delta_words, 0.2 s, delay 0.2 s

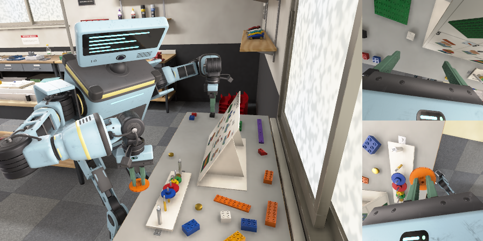R -165 510 668, 0 100 1, -99 0 -15, 18. L 143 455 1199, 0 100 0, -17 0 -99, 110. Base. Camera 638, -2 41 91, 100 5 0

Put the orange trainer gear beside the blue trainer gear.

R right 74 down 12 near 16 ccw 17 close 9 L right 0 tipaway 0 B500500500
